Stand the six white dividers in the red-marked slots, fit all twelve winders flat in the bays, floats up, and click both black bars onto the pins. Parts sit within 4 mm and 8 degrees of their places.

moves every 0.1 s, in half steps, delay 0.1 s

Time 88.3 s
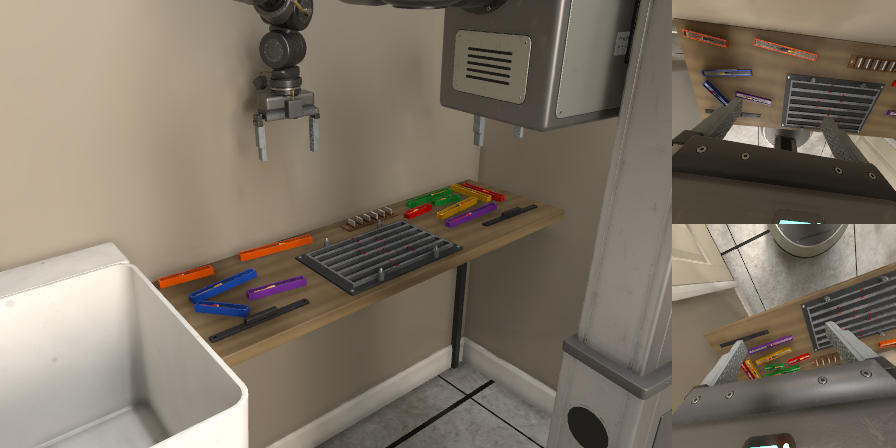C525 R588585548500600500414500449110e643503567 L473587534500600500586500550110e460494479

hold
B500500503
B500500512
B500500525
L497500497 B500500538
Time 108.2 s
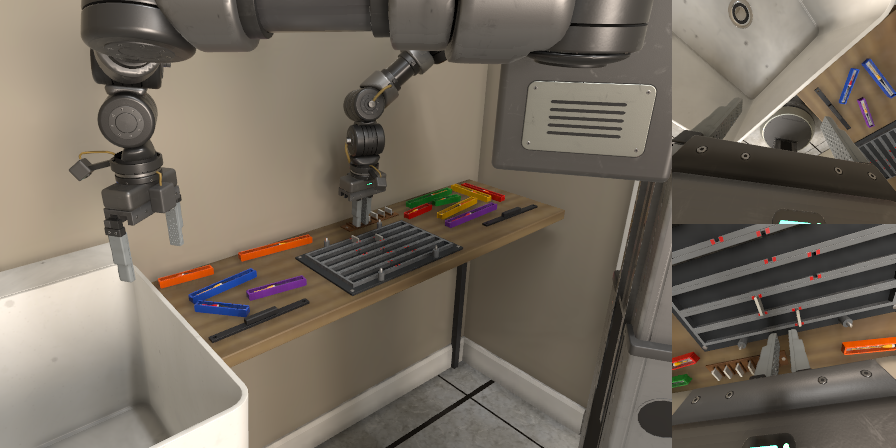C525 R513640563495600507420500439015e558530577 L429597433500600500532500595110e456504383

R549500589e553480522
R548498587e550482519
R547498589e547486515
R546500586e540488511
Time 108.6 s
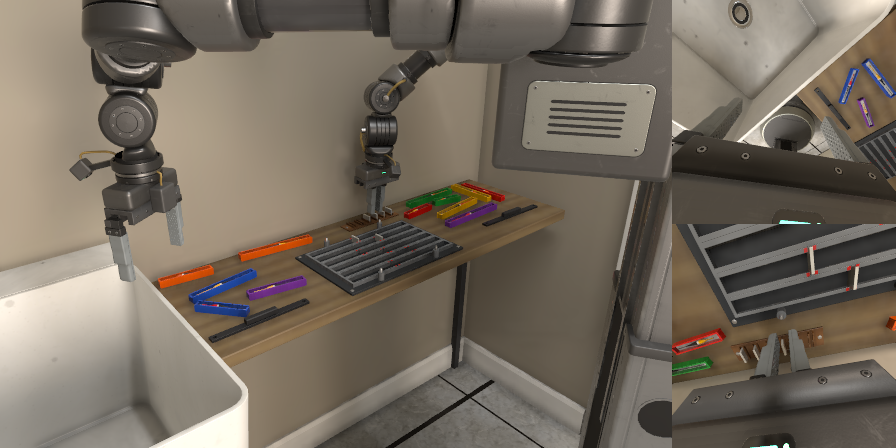C525 R524639584495600507420500439015e571526582 L429597433500600500533500595110e456504383

R545500582e535492508
R538502571e528496505
R527508553e511502501
R514514534
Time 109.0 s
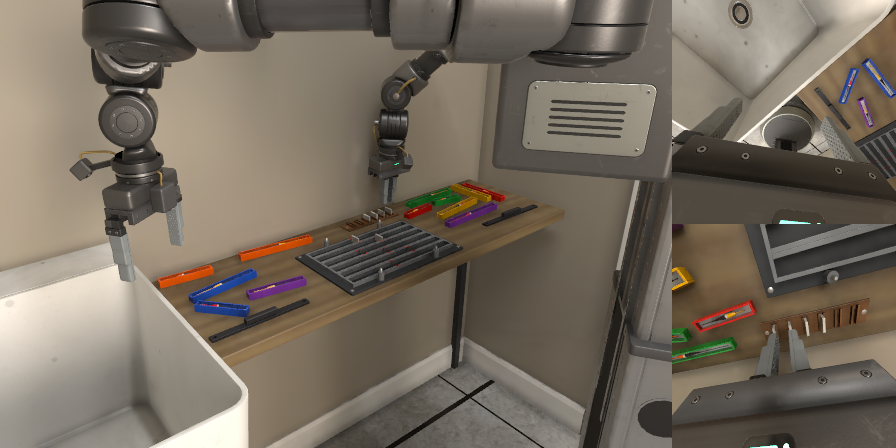C525 R532640599495600507420500439015e576525584 L430597433500600500533500595110e456504383

R506516517
R501514506
R500508502
R500504500
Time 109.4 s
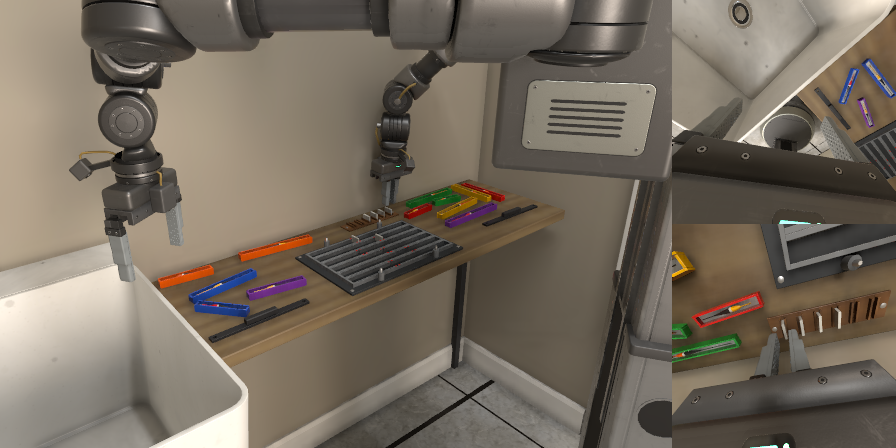C525 R533643602495600507420500439015e576527583 L429597433500600500532500595110e456504383

hold
hold
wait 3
R500508498
R499516496
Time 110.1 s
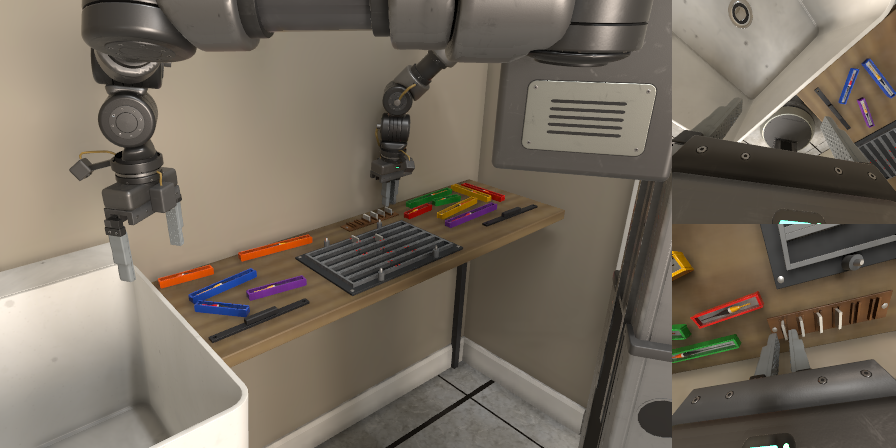C525 R533643602495600507420500439015e575527583 L429597433500600500533500595110e456504383

R497520497
R498516500
R500510500
R500504500500500502500
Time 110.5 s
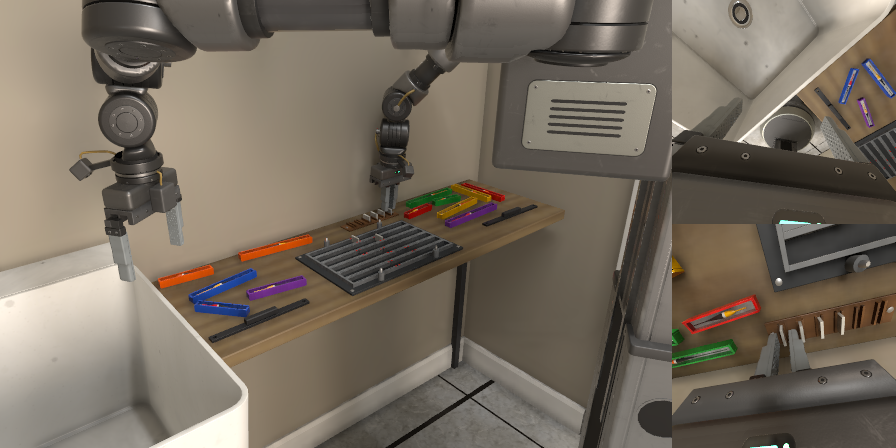C525 R532647602495600507420500439015e574530582 L429597433500600500533500595110e456504383

hold
hold
hold
R500500500500500500485
hold
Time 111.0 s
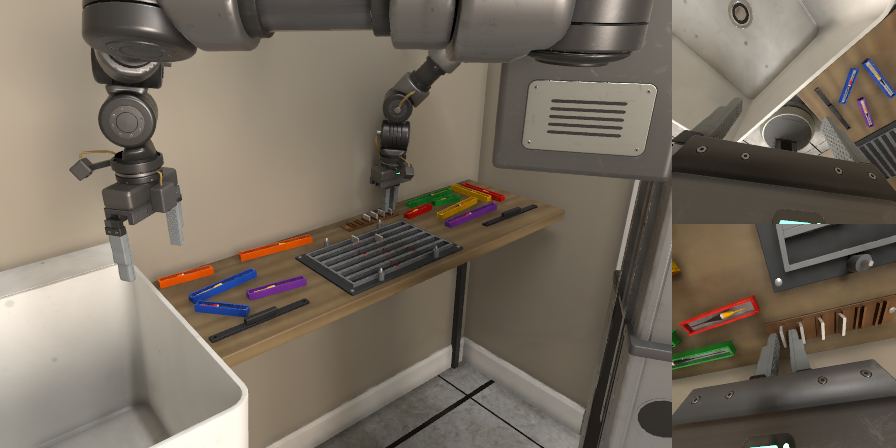C525 R532648602494600507420499439015e574531582 L430596433500600500533500595110e456504383

hold
hold
hold
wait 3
R500478500
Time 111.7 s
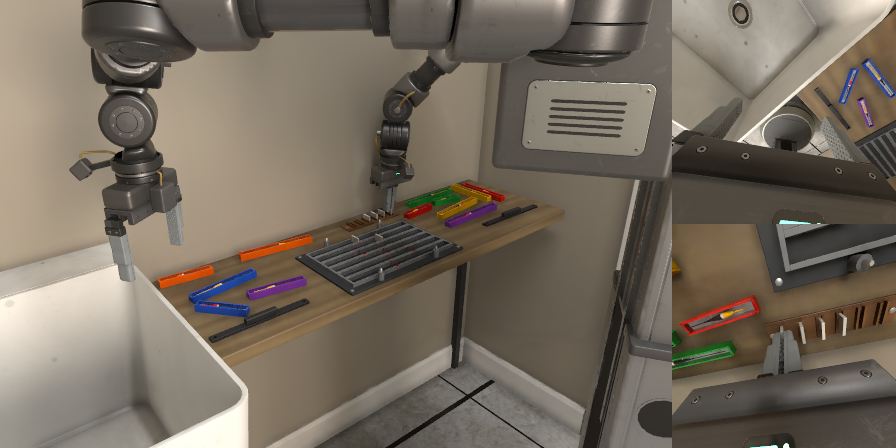C525 R532648602494600507420500439003e574531582 L429596433500600500533500595110e456504383

R501458498500498500500
R501454487500490498500
R499462478500478498500
R497476464499460496500
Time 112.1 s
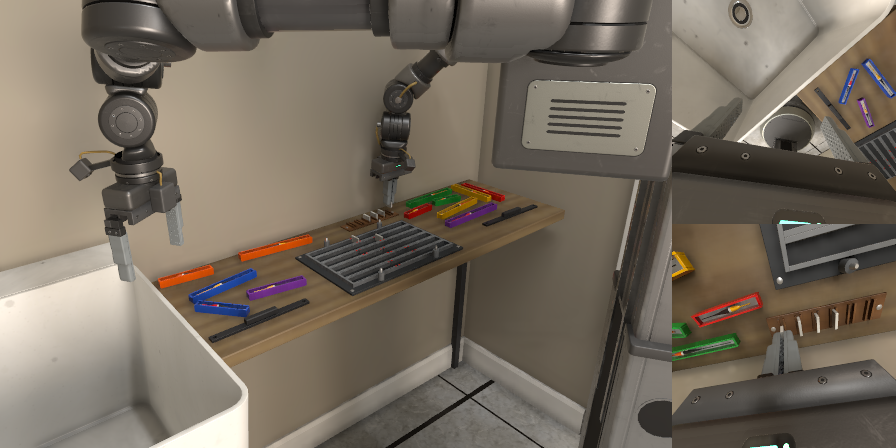C525 R533641601494600507422500437003e577526584 L429596433500600500532500595110e456504383

R499490455501444494500e495484503
R497498447501438494500e488488501
R495500446499436494500e487492499
R499500445499436494500e483496498
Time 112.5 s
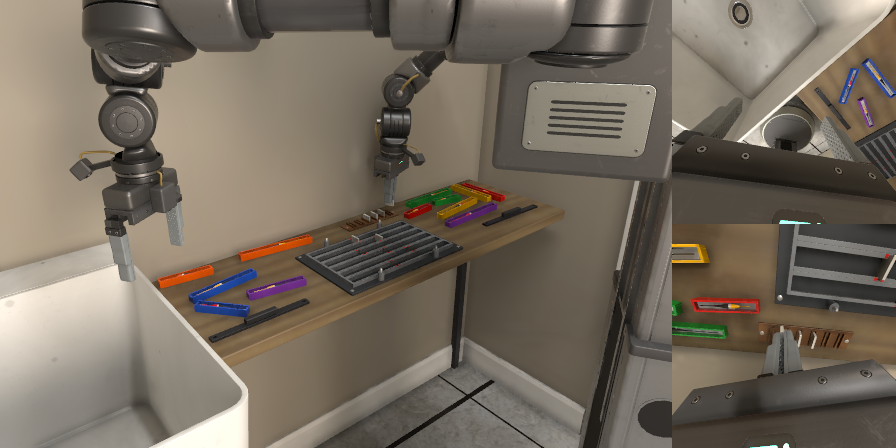C525 R532638592496600505451502413003e577522584 L430597433500600500533500595110e456504383

R499500445499436496500e483494498
R497500445499438496500
R499500445499438496500
R499500445499438496500e489508497
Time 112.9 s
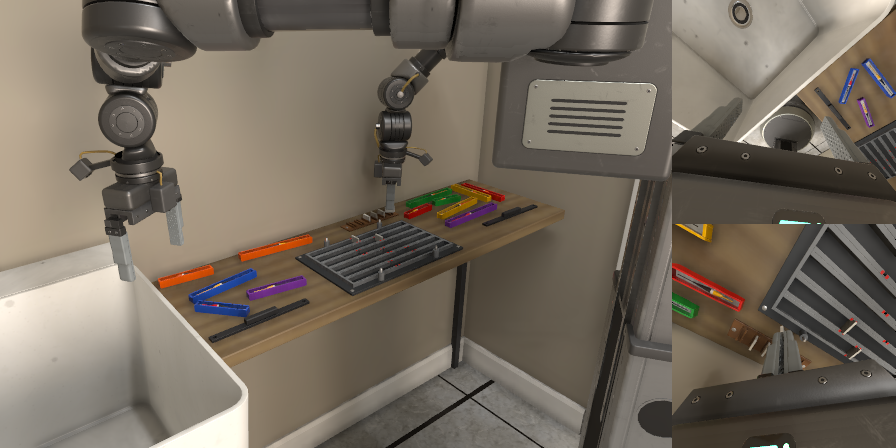C525 R532638580497600503496503400003e573521584 L430596433500600500532500595110e456504383

R497500445497436497500e491512496
R497500445497436497500e480506495
R499500445497436497500
R497500445497436497500
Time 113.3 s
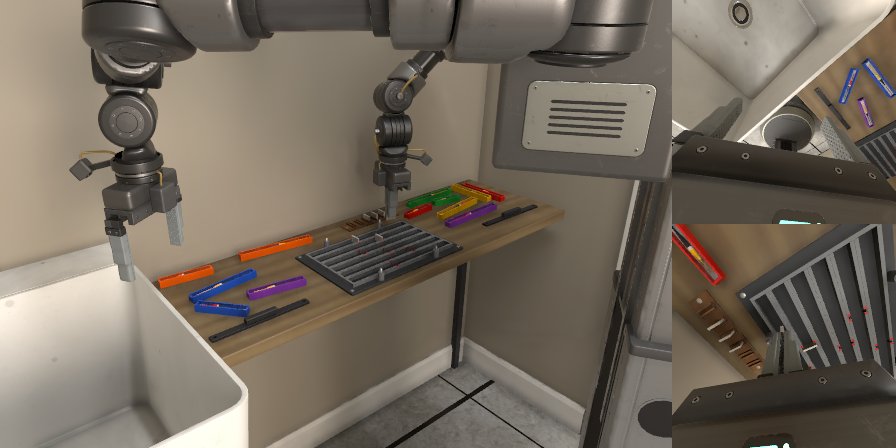C525 R531638568499600501543501410003e570522583 L430596433500600500533500595110e456504383

R497500445497436497500
R497498445498438499500e482512492
R498498443496438499500
R499500445496436499500
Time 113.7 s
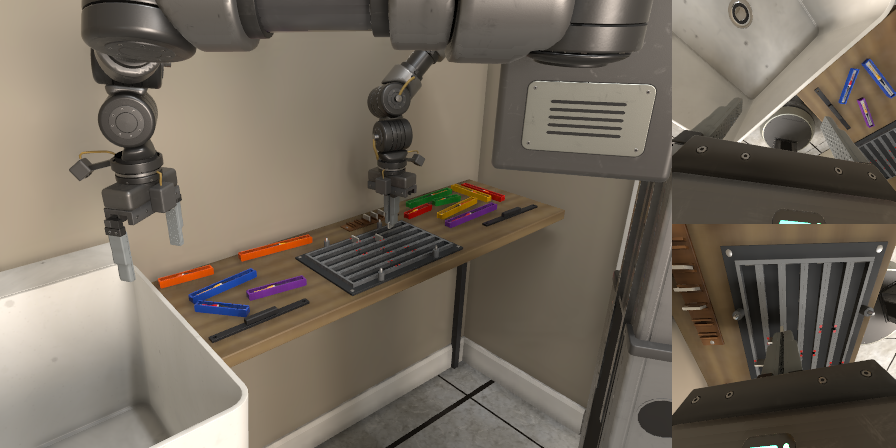C525 R530638556501600499579498439003e565524581 L429597433500600500533500595110e456504383

R497502445496436499500
R497500445496436499500
R499500445496436501500
R499500445494436501500
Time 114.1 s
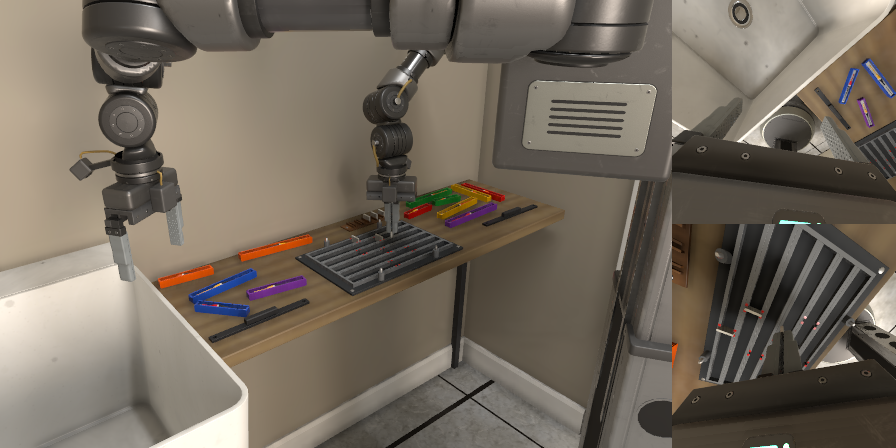C525 R530638544503600497598496483003e559525579 L429596433500600500532500595110e456504383

R499500445494438501500e473516484
R497500445494438501500
R497500447494438501500
R497502455496444501500
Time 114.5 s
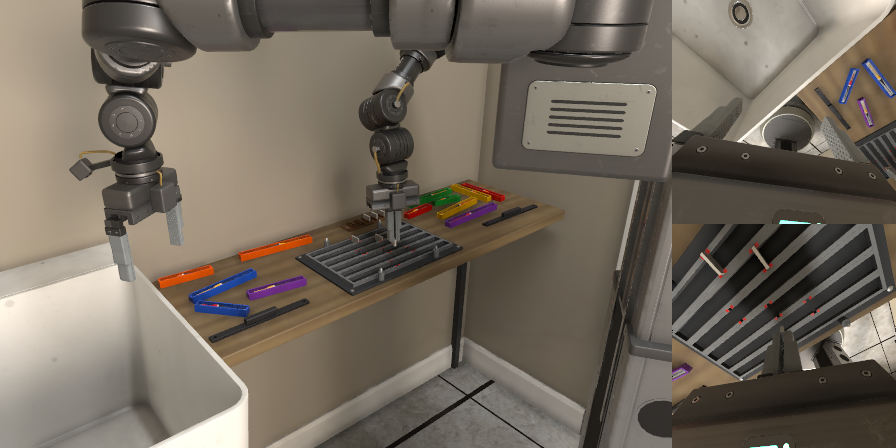C525 R530638532504600494596498530003e553528576 L430596433500600500533500595110e456504383

R499506463496454501500
R500512475496472501500
R501518485498488500500
R501520494500496500500
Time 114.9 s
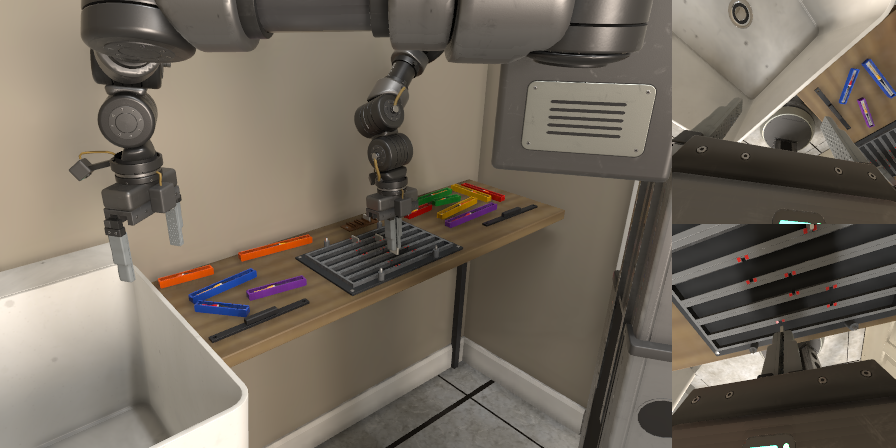C525 R529639524506600493580500559003e547530572 L429597433500600500533500595110e456504383

R500518498
R500512500
R500508500
hold
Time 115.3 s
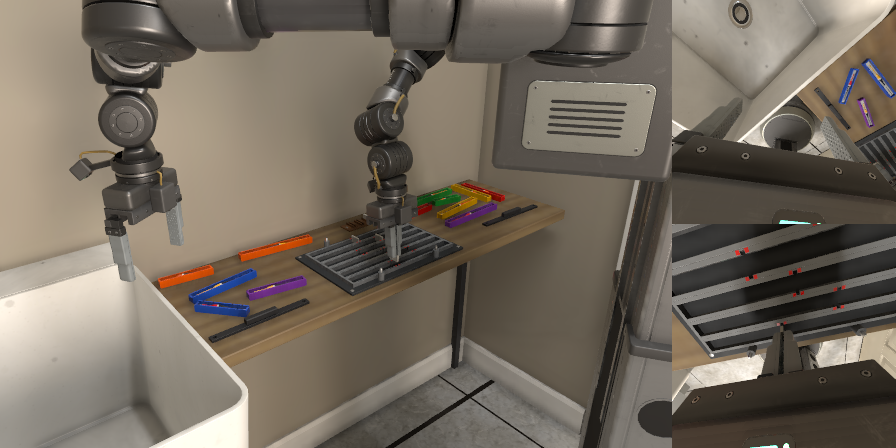C525 R529643524506600493579500561003e546533571 L429597433500600500533500595110e456504383

hold
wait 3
R500502500
R500504500
R502508500
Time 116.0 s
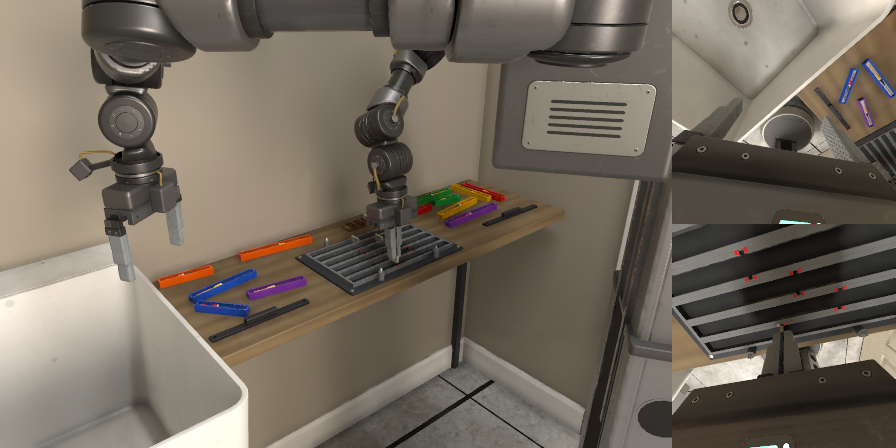C525 R529644524506600493579500561003e546533570 L429597433500600500532500595110e456504383

R500510500
R500512500
R500512500
R500510500
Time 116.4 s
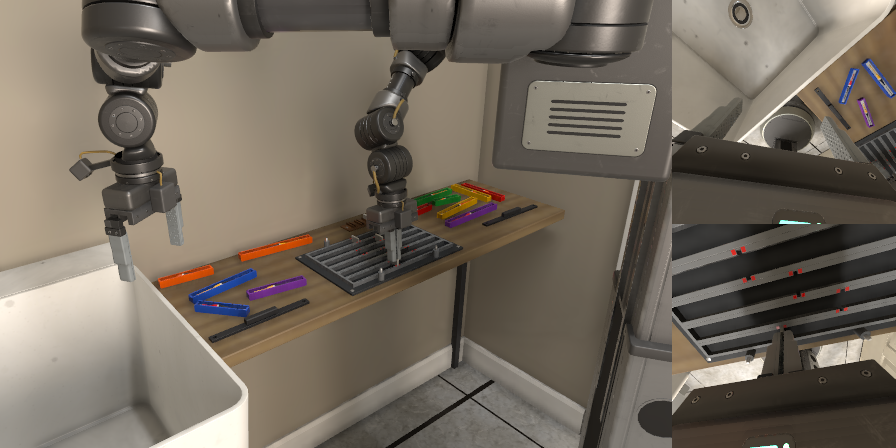C525 R529646524506600493579500561003e546535570 L429596433500600500533500595110e456504383

hold
hold
hold
R500500500500500500512
hold
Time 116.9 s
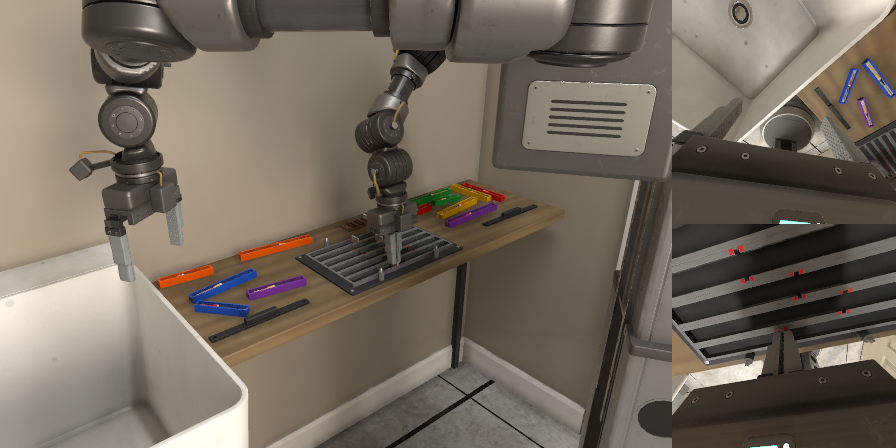C525 R529647524506600493579500561003e546536570 L429596433500600500533500595110e456504383

hold
hold
R500488500
R500470502
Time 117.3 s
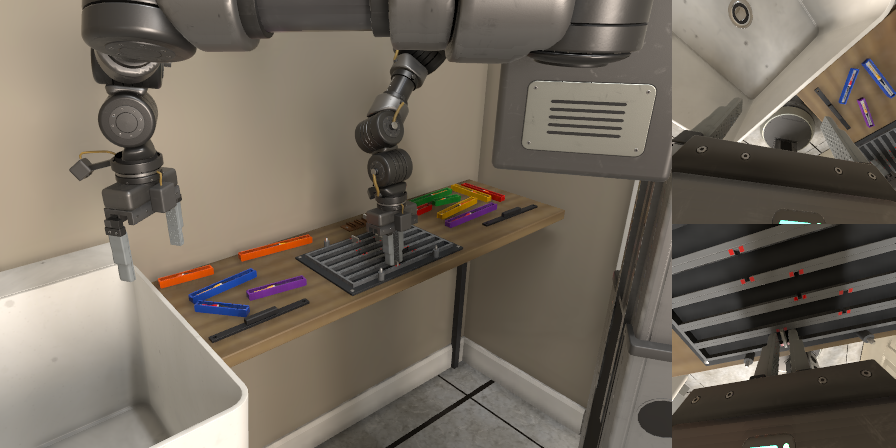C525 R530647524506600493579500561015e546536570 L429597433500600500533500595110e456504383

R498462517502500501500
R494468541507500504500
R490480566511500510500e524468523
R487490590515500513500e538472528
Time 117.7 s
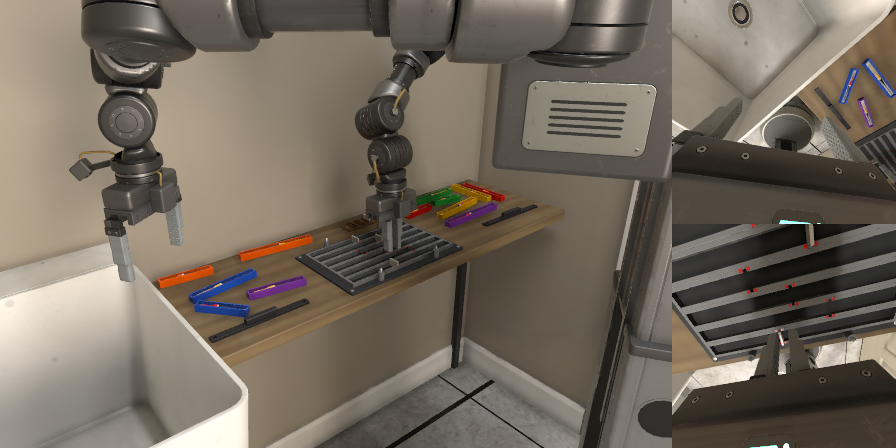C525 R528640532502600498579500561015e550529574 L429597433500600500533500595110e456504383

R486496602517500512500e557490529
R486498604517500512500
R486500604517500512500
R484498603518500514500
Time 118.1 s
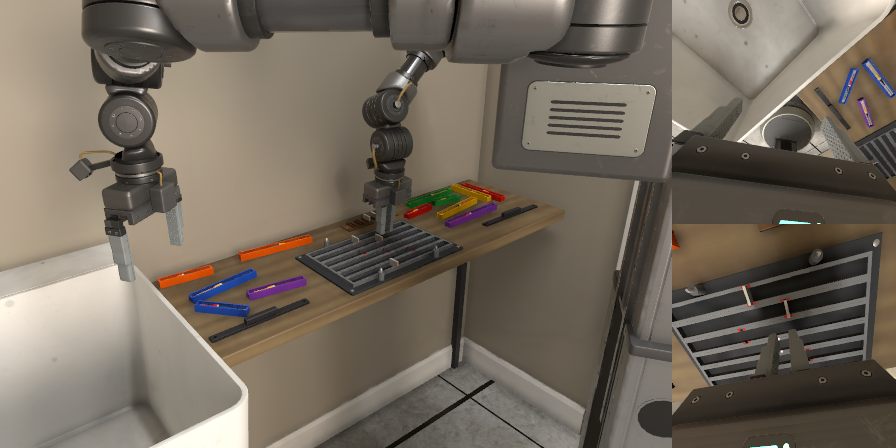C525 R525639551494599508579500561015e559527578 L430596433500600500533500595110e456504383

R485498605518500514500
R485496605517500512500
R486498600515500513500
R485498590515500513500e522494507
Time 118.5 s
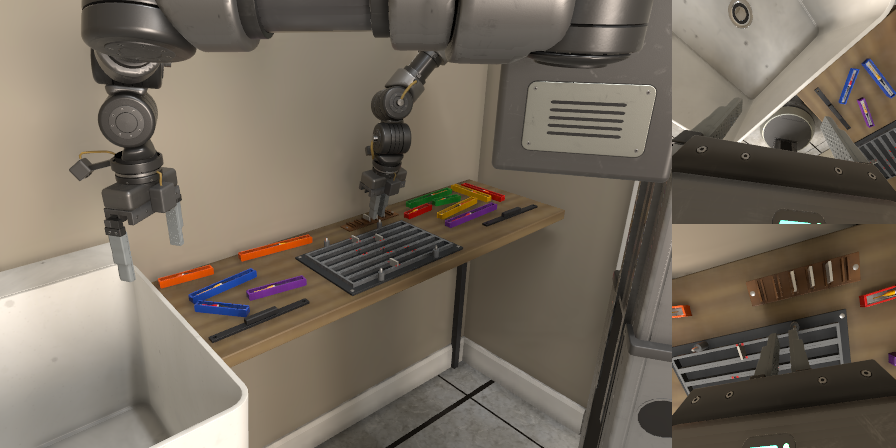C525 R521639576484596522579500561015e569525582 L429596433500600500532500595110e456504383

R489502573513500509500
R489508548508500506500
R495514528505500505500
R495516514
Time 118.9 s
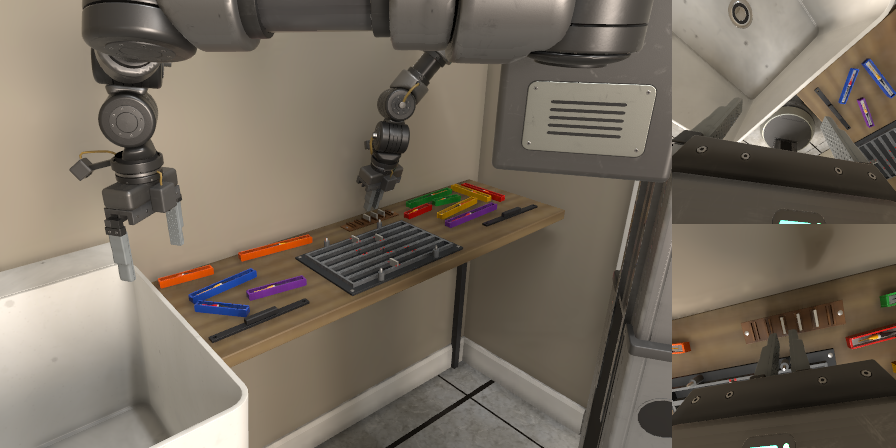C525 R519640588479594528579500561015e571525583 L429596433500600500533500595110e456504383

R496512507
R497508503
hold
hold
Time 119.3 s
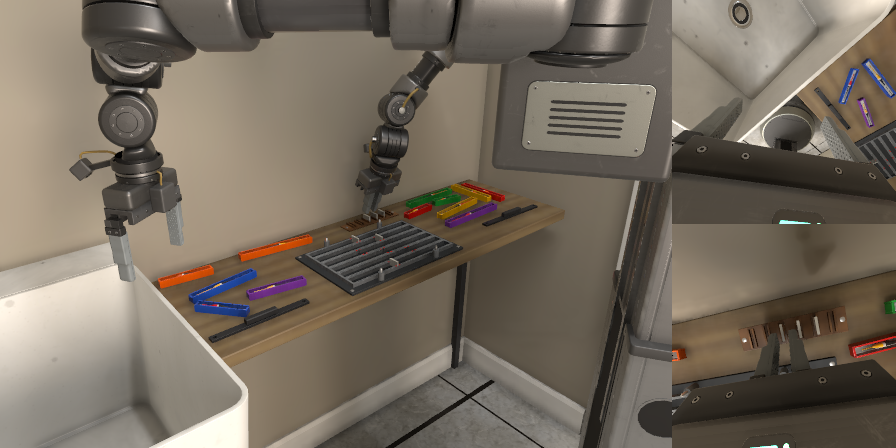C525 R518643589478593528579500561015e570527582 L429597433500600500532500595110e456504383

hold
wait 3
R498510500
R494518501
R493520504
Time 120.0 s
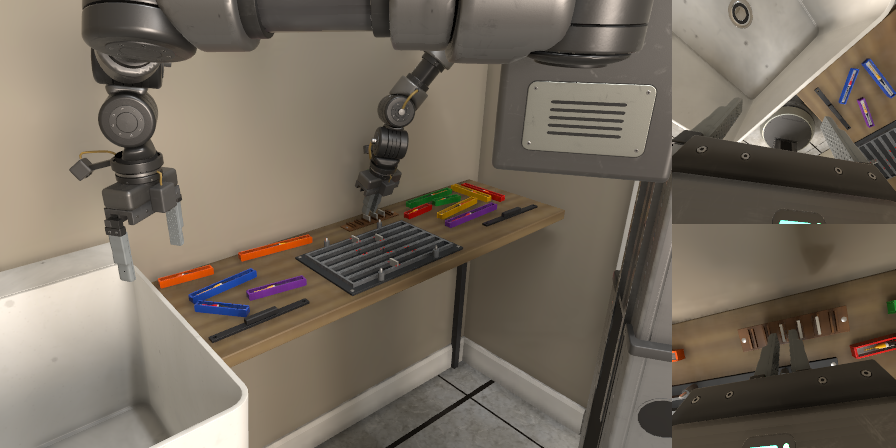C525 R518644589478593528579500561015e570527582 L430596433500600500533500595110e456504383

R495518503
R499512502
R499504502
hold
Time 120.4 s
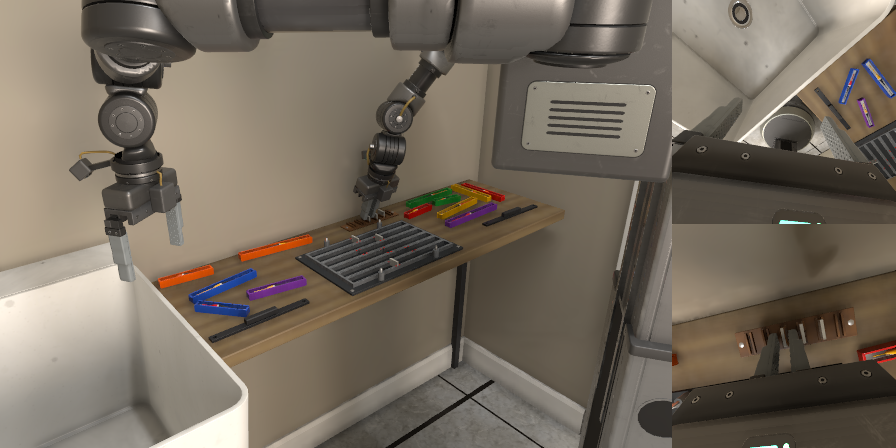C525 R517647590478593528579500561015e568530581 L429597433500600500533500595110e456504383

hold
R502500500500500500485
hold
hold
hold
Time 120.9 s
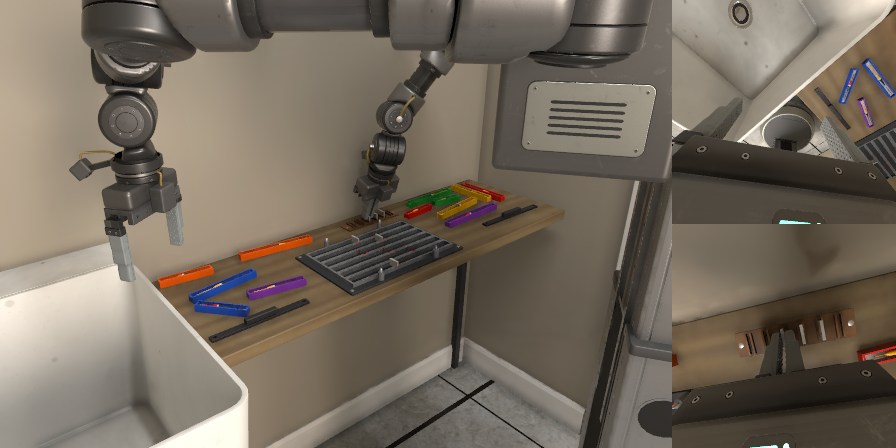C525 R517647590478593528579500561003e568530581 L429597433500600500533500595110e456504383

hold
hold
R500478498
R501458496
R503452479
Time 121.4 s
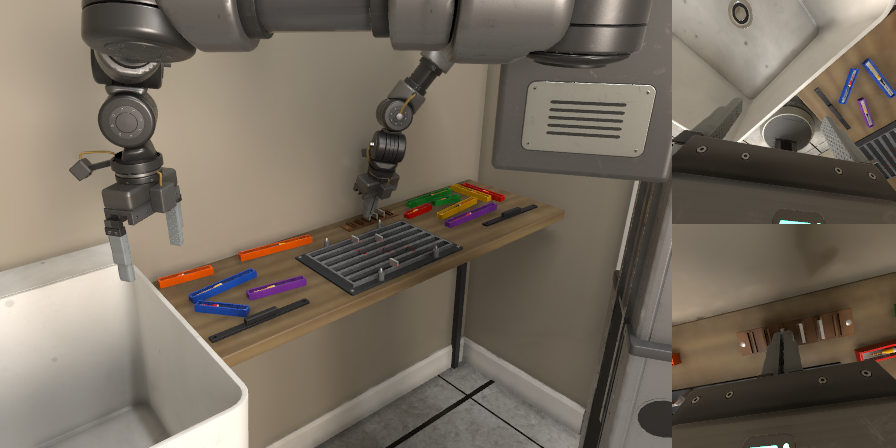C525 R517644590478593529579500561003e568529581 L429597433500600500532500595110e456504383

R508460457
R513476427e496490501
R515492404e480502495
R517500393
